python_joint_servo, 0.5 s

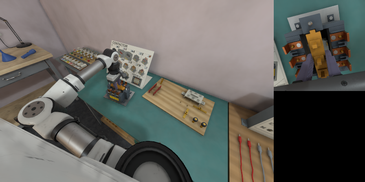R joints -89 96 83 100 83 96 83, 642 315 99, 1 0 -100, -100 9 -1, 27. Torso joints 610. Base. Head 20 47. Camera 245 27 551, 64 23 -73, 34 -94 0
arm.servo_j([-1.547, 1.672, 1.447, 1.747, 1.449, 1.668, 1.453])
arm.gripper.move(0.027)
torso.move(0.610)
base.move(0.000, 0.000, 0.000)
head.move(0.345, 0.820)

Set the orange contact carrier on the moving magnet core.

arm.servo_j([-1.548, 1.661, 1.460, 1.751, 1.462, 1.657, 1.453])
arm.gripper.move(0.019)
